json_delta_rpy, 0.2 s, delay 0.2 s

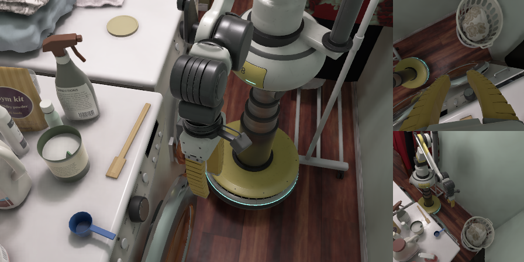R 617 261 1129, 4 14 -99, 95 30 8, 41. Camera 903 511 1812, -42 -42 -80, -70 72 0

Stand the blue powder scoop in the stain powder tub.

{"arm": {"position": {"x": 32.9, "y": -12.3, "z": -11.1}, "rotation": {"roll": -7.9, "pitch": -1.8, "yaw": 0.5}, "grip": 0.36}}
